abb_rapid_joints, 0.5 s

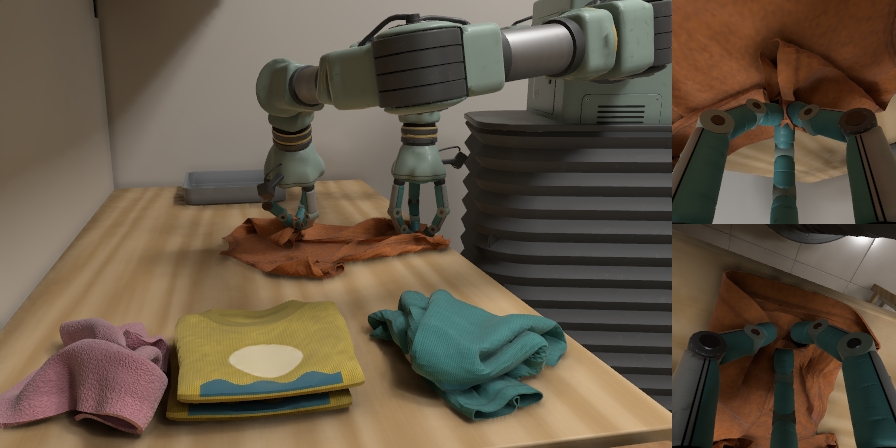R joints 86 -3 -100 111 113 -99 49, 319 96 18, 0 0 -100, -9 100 0, 15, tips 0 -16 146, 13 8 146, -13 8 146. L joints 83 41 -91 98 -106 77 42, 518 130 41, 2 -39 -92, 98 17 -5, 2, tips 0 11 144, 7 -4 142, -7 -3 142. Torso joints 263. Base. Camera 364 1134 289, 9 -97 -24, -100 -9 0
T_ROB_R: MoveAbsJ [85.8,-2.8,-99.9,110.8,112.7,-98.9,49.4], vmax, fine, tool0;
T_ROB_R: g_MoveTo 14.8;
T_ROB_R: Set_thumb [0.0,-15.8,146.2];
T_ROB_R: Set_index [13.4,7.7,146.4];
T_ROB_R: Set_middle [-12.9,7.6,145.8];
T_ROB_L: MoveAbsJ [82.8,41.3,-91.3,97.8,-105.8,76.9,42.4], vmax, fine, tool0;
T_ROB_L: g_MoveTo 1.6;
T_ROB_L: Set_thumb [0.0,11.0,143.6];
T_ROB_L: Set_index [7.2,-3.8,141.8];
T_ROB_L: Set_middle [-6.5,-3.2,141.8];
Set_torso [262.6];
Set_base [0.0,0.0,0.0];

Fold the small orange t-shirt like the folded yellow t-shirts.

T_ROB_R: MoveAbsJ [85.7,-2.8,-99.9,110.8,112.5,-98.8,49.3], vmax, fine, tool0;
T_ROB_R: g_MoveTo 0.0;
T_ROB_R: Set_thumb [0.0,-0.4,138.5];
T_ROB_R: Set_index [-6.7,-3.5,133.9];
T_ROB_R: Set_middle [5.4,-3.5,134.3];
T_ROB_L: g_MoveTo 12.3;
T_ROB_L: Set_thumb [0.0,-7.6,132.2];
T_ROB_L: Set_index [-14.6,8.1,124.5];
T_ROB_L: Set_middle [15.6,9.4,124.6];
